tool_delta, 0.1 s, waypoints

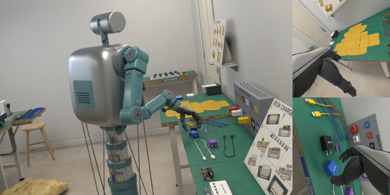R 173 572 1827, 15 91 -39, 94 0 35, 60, tips 15 9 124, 24 85 126, 7 85 125. L -119 409 2297, 0 100 0, -71 0 -70, 96, tips 15 12 123, 21 -106 124, 4 -106 125. Base. Camera 1424, -3 20 98, 99 15 0

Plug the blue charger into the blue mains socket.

R500500500500500499500t500500500i499500500m500500500 L500500500 B500500500
